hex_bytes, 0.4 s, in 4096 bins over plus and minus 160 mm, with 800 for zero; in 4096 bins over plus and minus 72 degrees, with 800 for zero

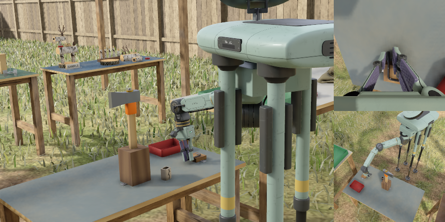R 72 751 2141, 13 98 -15, -67 20 72, 16. Base. Camera 784, -1 24 97, 100 4 0

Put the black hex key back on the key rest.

800805801800800800FFF800800800
